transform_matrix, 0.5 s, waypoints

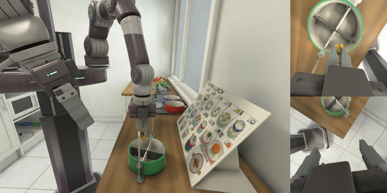R 484 -6 1120, -2 36 -93, 100 4 0, 94. L 447 208 967, 1 0 -100, -54 -84 0, 10. Base. Camera 797 -52 1250, -75 58 -30, 61 79 1
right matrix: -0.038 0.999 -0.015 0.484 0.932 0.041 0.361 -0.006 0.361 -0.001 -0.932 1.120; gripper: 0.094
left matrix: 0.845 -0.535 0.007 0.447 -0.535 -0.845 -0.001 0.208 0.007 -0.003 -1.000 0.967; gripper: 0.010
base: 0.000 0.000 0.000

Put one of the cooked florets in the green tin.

right matrix: -0.038 0.999 -0.017 0.484 0.932 0.041 0.361 -0.006 0.362 -0.002 -0.932 1.120
left matrix: 0.845 -0.535 0.002 0.447 -0.535 -0.845 -0.001 0.208 0.002 0.000 -1.000 0.930; gripper: 0.006
